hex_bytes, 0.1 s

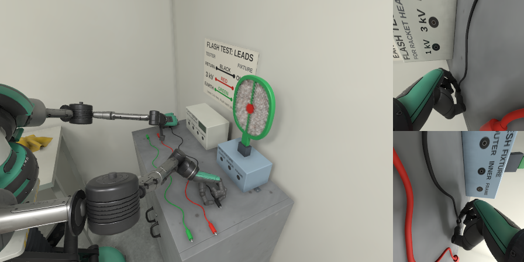R 78 605 451, 31 68 -67, 91 -1 41, 9, tips 17 30 107, 17 64 108, 6 44 75, -10 40 67, -22 39 60. L -162 605 991, -29 69 66, -92 0 -40, 8, tips 17 -31 106, 18 -63 107, 6 -44 75, -10 -40 67, -21 -39 60. Base. Camera 1507, 0 54 84, 100 0 0

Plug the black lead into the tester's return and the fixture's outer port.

800800800800800800F428008008008017F48048008008008008008008008008008017FE7F8800800800F41800800800800800800800800800800800800800800800800800800
